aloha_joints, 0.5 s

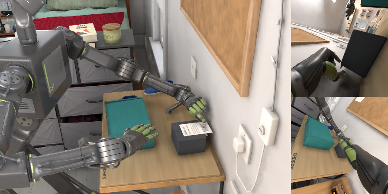R joints 62 72 -69 105 129 -48 -65, 442 -218 143, 12 33 -94, 24 91 35, 29, tips 56 104 75, 27 143 97, 4 153 102, -17 145 97, -40 121 88. L joints 53 20 -56 37 -14 58 32, 664 71 88, 65 -65 -39, 18 63 -76, 19, tips 15 -23 124, 15 -71 125, 6 -44 75, -10 -40 66, -21 -39 60. Torso joints 425. Base. Camera 636 -1002 836, -16 85 -51, 99 17 -4
[0.927, 0.349, -0.986, 0.646, -0.245, 1.016, 0.562, 0.20, 0.015, -0.023, 0.124, 0.015, -0.071, 0.125, 0.006, -0.044, 0.075, -0.010, -0.040, 0.066, -0.021, -0.039, 0.060, 1.082, 1.256, -1.212, 1.825, 2.252, -0.845, -1.135, 0.31, 0.056, 0.104, 0.075, 0.027, 0.143, 0.097, 0.004, 0.153, 0.102, -0.017, 0.145, 0.097, -0.040, 0.121, 0.088, 0.425, 0.000, 0.000, 0.000]

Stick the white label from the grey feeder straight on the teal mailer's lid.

[0.930, 0.338, -0.986, 0.637, -0.246, 1.013, 0.559, 0.14, 0.015, -0.027, 0.124, 0.015, -0.067, 0.125, 0.006, -0.044, 0.075, -0.010, -0.040, 0.066, -0.021, -0.039, 0.059, 1.082, 1.256, -1.212, 1.825, 2.252, -0.845, -1.135, 0.31, 0.056, 0.104, 0.074, 0.027, 0.143, 0.097, 0.004, 0.153, 0.102, -0.018, 0.144, 0.098, -0.040, 0.123, 0.085, 0.425, 0.000, 0.000, 0.000]
